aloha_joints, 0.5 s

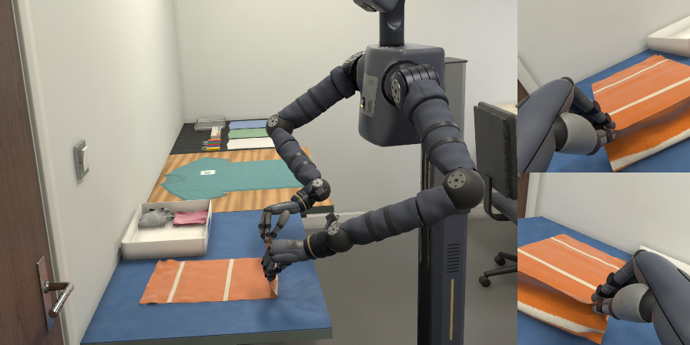R joints 57 18 -123 104 -25 -81 137, 442 26 72, 43 35 -83, 89 -5 44, 0, tips 13 41 126, 22 51 126, 3 50 127, -12 47 122, -27 49 109. L joints -6 56 -31 102 -13 -2 77, 472 257 73, 35 -40 -85, -88 18 -44, 0, tips 15 -40 125, 20 -51 126, 5 -48 126, -12 -47 122, -28 -49 109. Torso joints 817. Base. Camera 700 1752 748, -13 -96 -26, -99 15 -6
[-0.104, 0.975, -0.547, 1.777, -0.223, -0.040, 1.340, 0.00, 0.015, -0.040, 0.125, 0.020, -0.051, 0.126, 0.005, -0.048, 0.126, -0.012, -0.047, 0.122, -0.028, -0.049, 0.109, 1.001, 0.319, -2.141, 1.820, -0.428, -1.413, 2.387, 0.00, 0.013, 0.041, 0.126, 0.022, 0.051, 0.126, 0.003, 0.050, 0.127, -0.012, 0.047, 0.122, -0.027, 0.049, 0.109, 0.817, 0.000, 0.000, 0.000]

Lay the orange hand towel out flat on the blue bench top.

[-0.480, 0.637, -0.128, 1.680, -0.378, 0.329, 1.092, 0.00, 0.017, -0.060, 0.117, 0.020, -0.039, 0.121, 0.005, -0.042, 0.123, -0.012, -0.048, 0.121, -0.028, -0.049, 0.109, 0.719, 0.266, -2.150, 1.681, -0.791, -1.582, 2.356, 0.00, 0.016, 0.055, 0.121, 0.020, 0.042, 0.123, 0.004, 0.044, 0.124, -0.012, 0.047, 0.122, -0.027, 0.050, 0.109, 0.817, 0.000, 0.000, 0.000]
